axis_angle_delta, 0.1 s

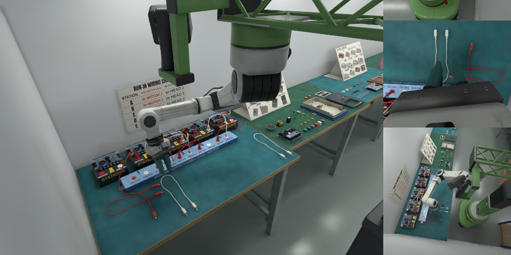R 592 194 173, -28 -6 -96, -20 98 0, 26. Base. Camera -74 448 812, 73 -43 -53, -54 -84 -5

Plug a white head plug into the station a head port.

position: -2.6 2.6 -3.8; rotation: -0.17 0.94 -0.29 14.0
base: 0.0 0.0 0.0
